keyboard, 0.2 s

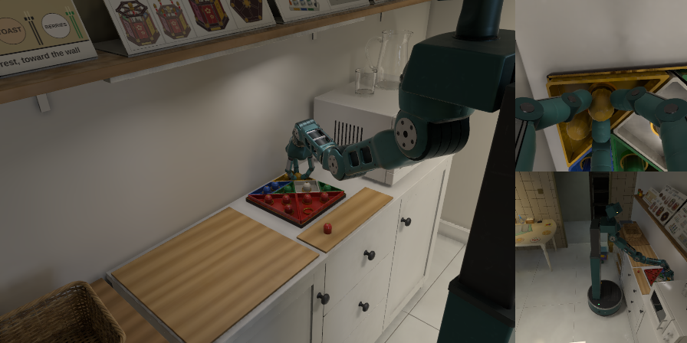R 119 731 1340, -2 99 14, 16 15 -98, 20, tips 0 -19 152, 16 9 152, -15 9 152. Base. Camera 1568, -2 47 88, 100 4 0

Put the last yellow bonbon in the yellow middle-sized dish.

> f1 w1 x14
